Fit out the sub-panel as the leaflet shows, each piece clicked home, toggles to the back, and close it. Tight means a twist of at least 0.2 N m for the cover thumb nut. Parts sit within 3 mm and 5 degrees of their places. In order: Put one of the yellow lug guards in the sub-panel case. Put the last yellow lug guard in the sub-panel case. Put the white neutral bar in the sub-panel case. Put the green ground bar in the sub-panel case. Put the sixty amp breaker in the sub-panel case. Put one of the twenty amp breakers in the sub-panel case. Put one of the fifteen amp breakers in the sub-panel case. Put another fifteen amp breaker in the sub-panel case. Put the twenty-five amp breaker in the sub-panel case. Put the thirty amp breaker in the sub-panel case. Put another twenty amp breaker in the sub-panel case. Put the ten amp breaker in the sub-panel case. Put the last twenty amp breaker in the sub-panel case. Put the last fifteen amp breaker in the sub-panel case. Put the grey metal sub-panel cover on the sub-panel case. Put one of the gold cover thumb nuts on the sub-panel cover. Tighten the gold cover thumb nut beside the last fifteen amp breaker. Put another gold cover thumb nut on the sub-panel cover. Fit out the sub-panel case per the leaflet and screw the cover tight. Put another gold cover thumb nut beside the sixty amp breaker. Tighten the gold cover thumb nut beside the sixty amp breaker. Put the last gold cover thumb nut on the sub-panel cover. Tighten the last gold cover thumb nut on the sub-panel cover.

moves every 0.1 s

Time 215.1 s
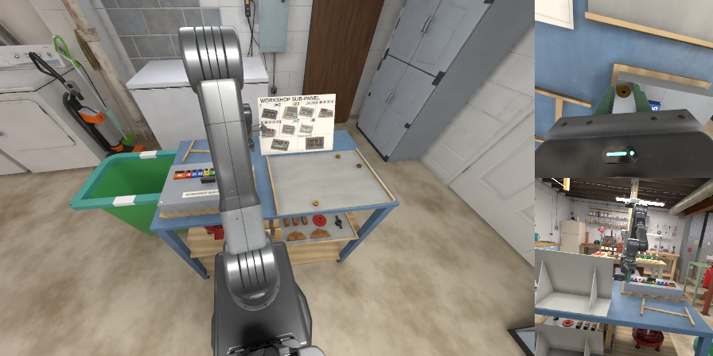C548 R476649407500600500550500414034e477528339

R500499499500445501500
R501499499500451500500
R501499499500462500500
R500499499500476500480
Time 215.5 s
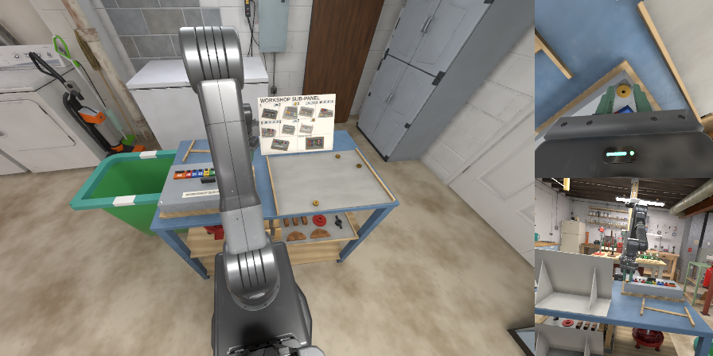C548 R477649407500600500593500463034e477528339

R500500499500490500500
hold
hold
hold
hold
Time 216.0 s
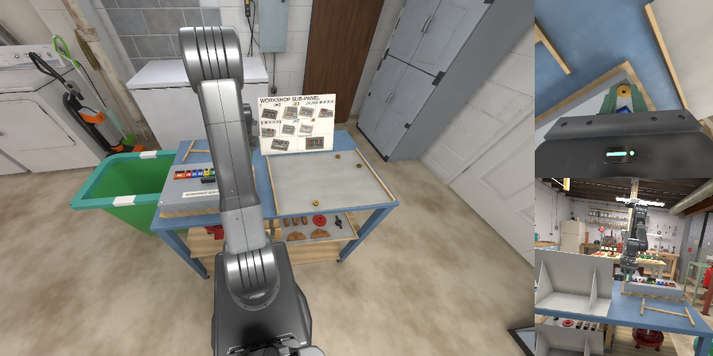C548 R476649407500600500594500467025e477528339

R500499499500506500500
R500499499500517500500
R500499499501531500500
R500499499501545500500
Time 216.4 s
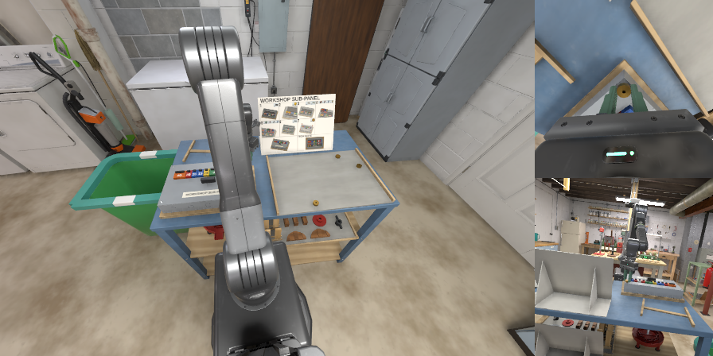C548 R476649407500600500583500444025e477528338

R500499499500553500500
R501499499500555500500
R501499499500556500500
R501499499500556500500
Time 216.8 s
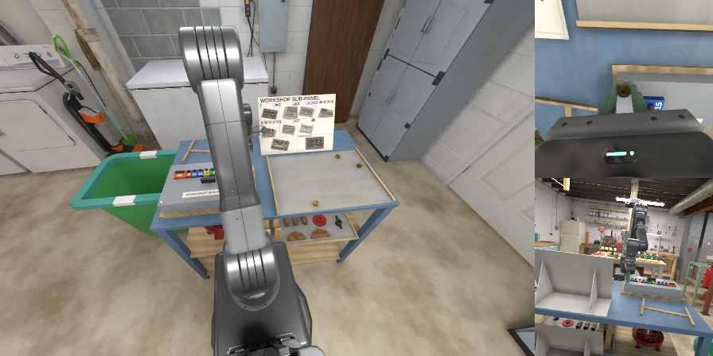C548 R476649407500600500515500401025e477528338

R500499499500556500500
R500499499500555500500
R501499499500555500500
R501499499500556500500
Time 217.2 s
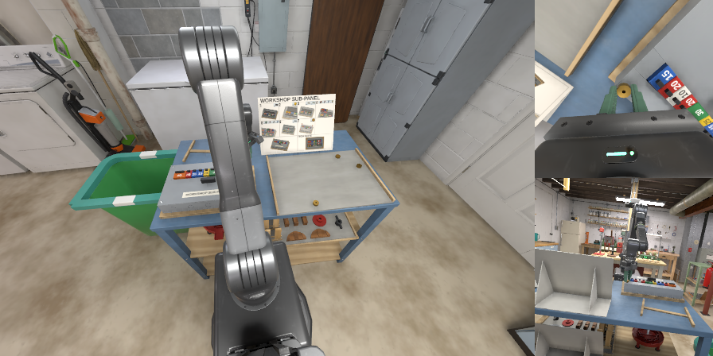C548 R476649407500600500436500423025e477528338

R501499499500556500500
R500499499500555500500
R500499499500555500500
R500499499500556500500
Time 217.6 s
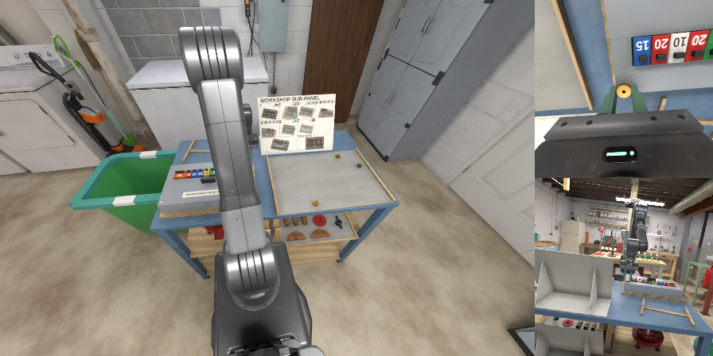C548 R476649407500600500400500497025e477528338

R500499499500556500500
R500499499500555500500
R500499499500555500500
R500499499500556500500
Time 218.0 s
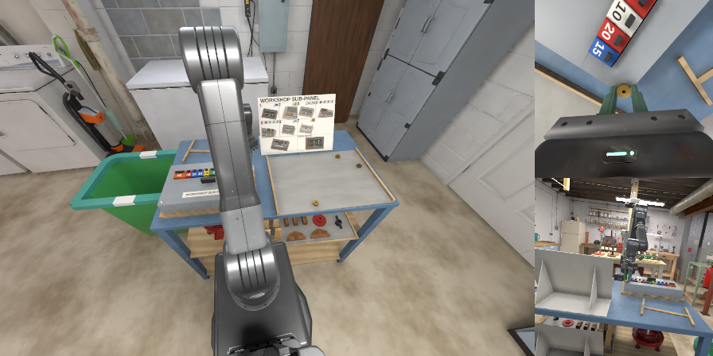C548 R476649407500600500432500573025e477528338

R500499499500556500500
R500499499500555499500
R500499499500555500500
R500499499500556500500
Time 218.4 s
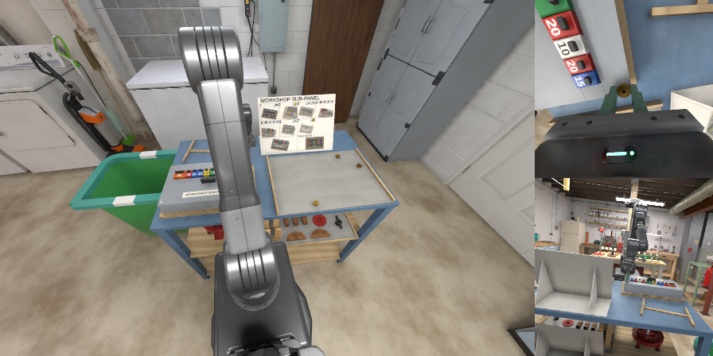C548 R476649407500600500510500600025e477528338

R500499499500556500500
R500499499500555500500
R500499499500549500500
R500499499500538500500
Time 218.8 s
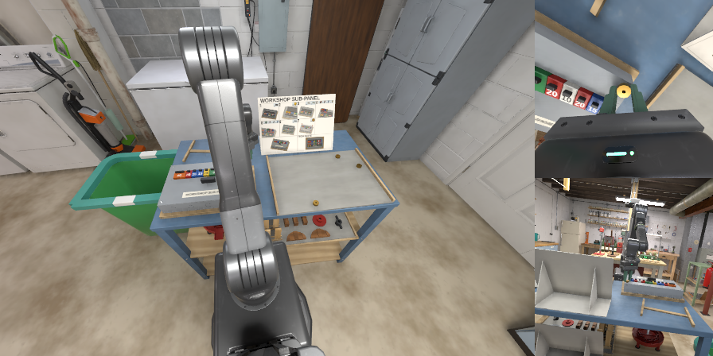C548 R476649407500600500579500561025e477528339

R500499499500524500500
R500499499500511500500
hold
hold
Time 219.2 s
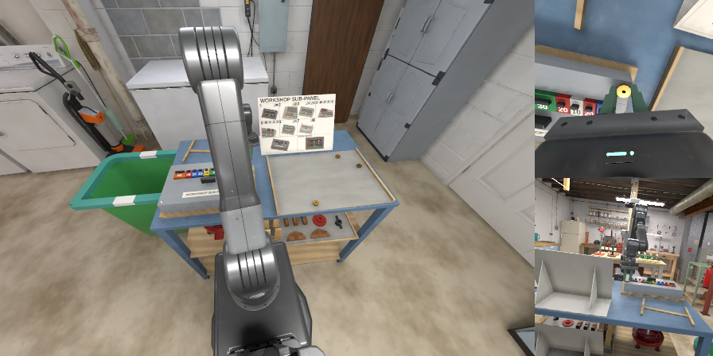C548 R476649407500600500591500542024e477528339

R500499499500499500510
R500499499500499500509
hold
hold
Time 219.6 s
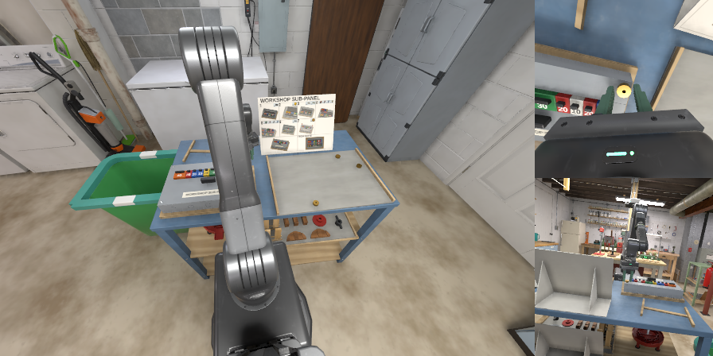C548 R476649407500600500590500543034e477528339

R500500499500498500500
R500500499500489500500
R501499499500476500500
R501499499500461500500
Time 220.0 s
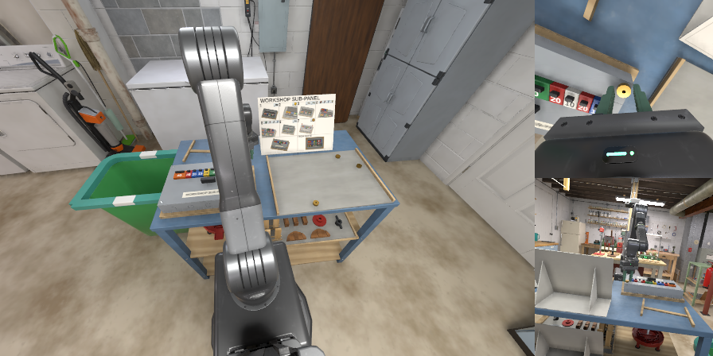C548 R477649407500600500576500565033e477528339

R500499499500450500500
R500499499500446500500
R500499499500445501500
R500500499500445501500
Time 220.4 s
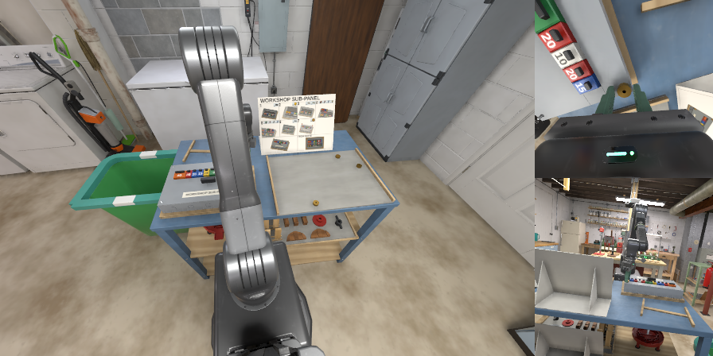C548 R476649407500600500504500600034e477528338

R500500500500445500500
R500499500500444500500
R500499499500444500500
R501499499500445500500
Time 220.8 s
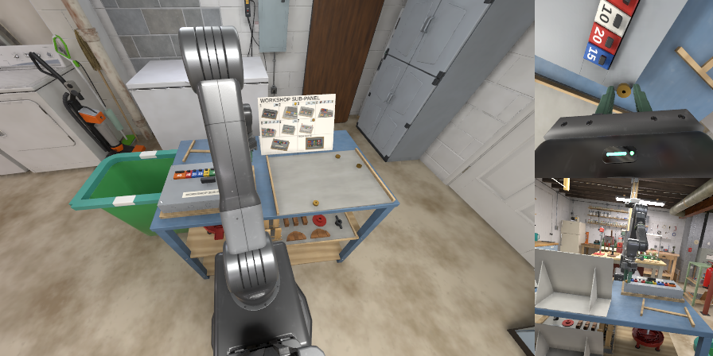C548 R476649407500600500428500569034e477528338

R500499499500445500500
R500499499500445500500
R500500499500445500500
R500500499500444500500
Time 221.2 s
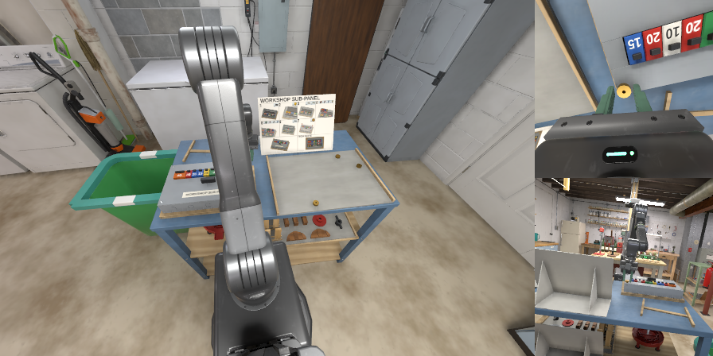C548 R476649407500600500400500492034e477528339

R500499499500444500500
R500499499500445500500
R500499499500445500500
R501499499500445500500
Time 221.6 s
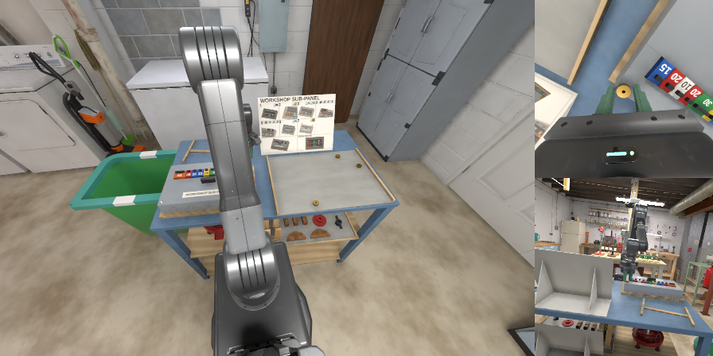C548 R476649407500600500440500420034e477528338

R501499499500445500500
R500500499500445500500
R500500499500444500500
R500499499500444500500
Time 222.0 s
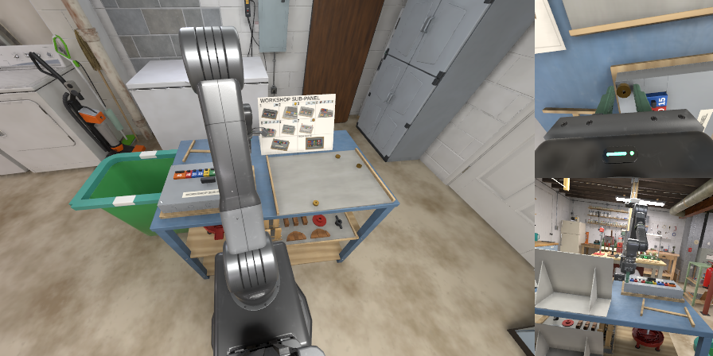C548 R476649407500600500520500402034e477528339

R500499499500445500500
R500499499500445500500
R500500499500446500500
R500500499500456500500
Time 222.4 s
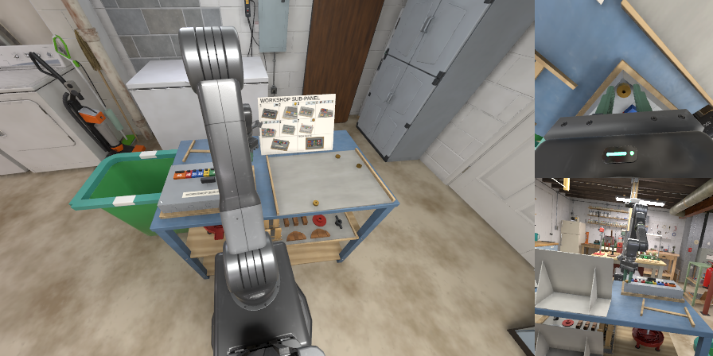C548 R476649407500600500585500447033e477528339

R500499499500469500481
R500499499500484501500
R501499499500495501500
hold
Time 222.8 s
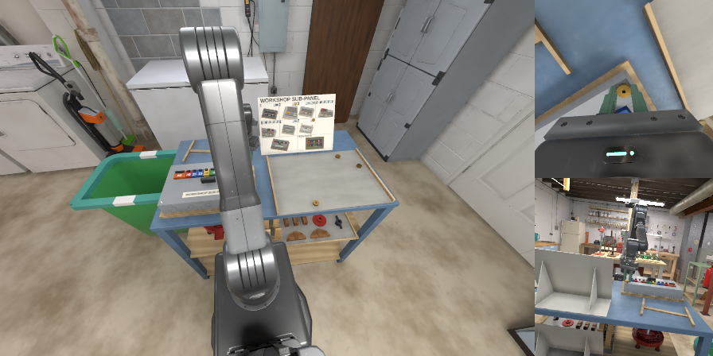C548 R476649407499600500594501466025e477528339

hold
hold
R500499499500503499500
R500499499500516499500
R500499499500531500500
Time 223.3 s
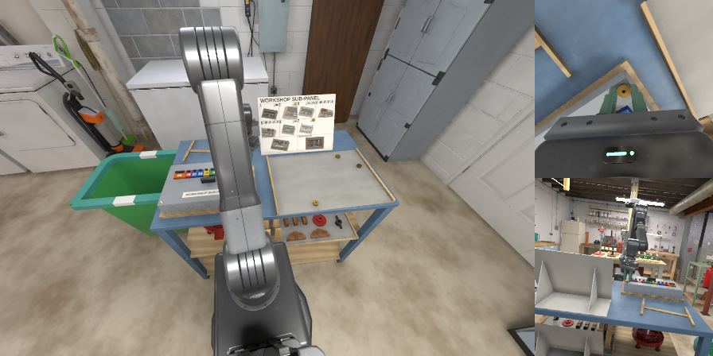C548 R476649407500600500590500457024e477528339

R501499499500545500500
R501499499500554499500
R501499499500558499500
R501499499500558499500
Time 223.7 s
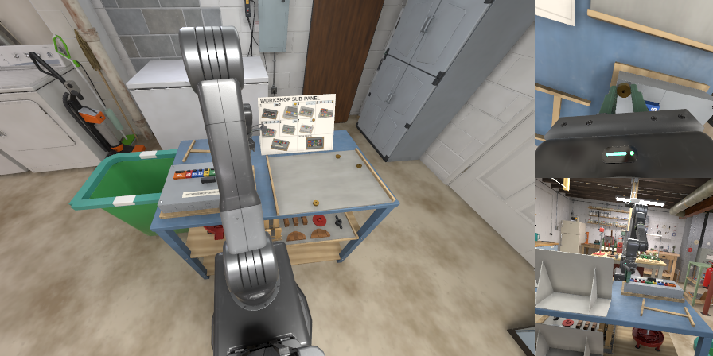C548 R476649407500600500534500406024e477528339

R501499499500558500500
R501499499500559500500
R501499499500559500500
R501499499500559499500
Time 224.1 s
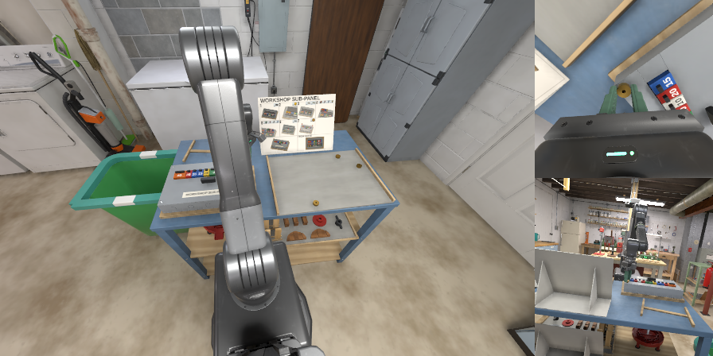C548 R476649407499600500448500414024e477528338

R501499499500559499500
R501499499500558500500
R501499499500558500500
R500499499500559500500
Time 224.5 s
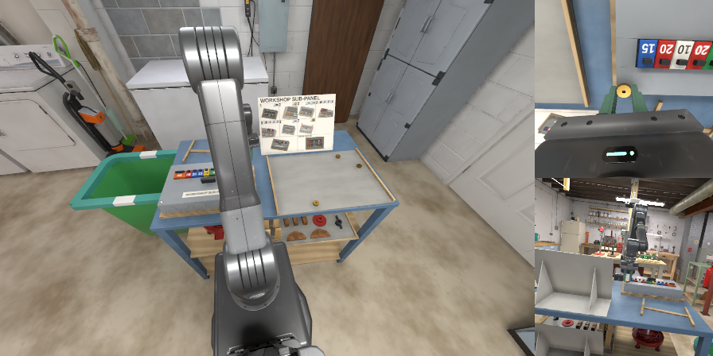C548 R476649407500600500401500486024e477528339

R500499499500559500500
R500499499500558500500
R500499499500558500500
R500499499500559500500
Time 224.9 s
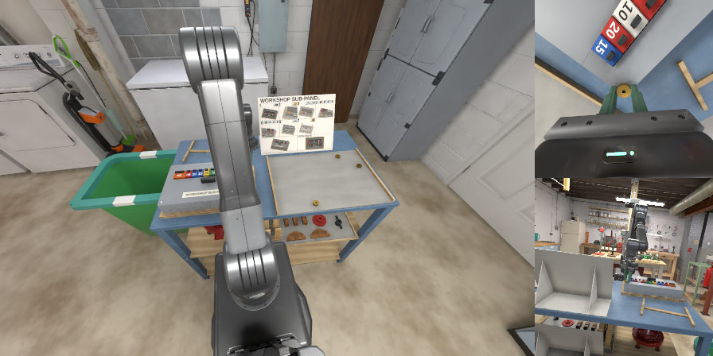C548 R476649407500600500427500569024e477528339

R500499499500559500500
R500499499500559499500
R500499499500559499500
R500499499500558500500
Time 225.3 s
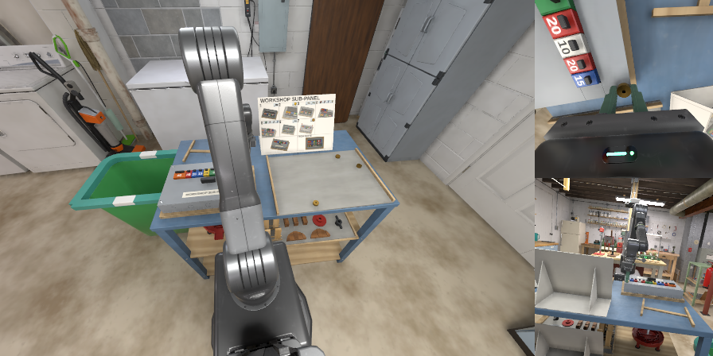C548 R476649407500600500508500600024e477528339

R500499499500558500500
R500499499500557500500
R500499499500550500500
R500499499500539500500
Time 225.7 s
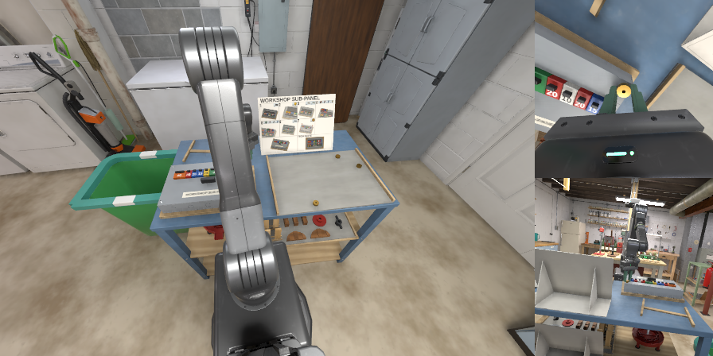C548 R476649407500600499579500561024e477528339

R500499499500522500500
hold
R500499499500501500500
hold
R500499499500500500510
R500499499500500500509
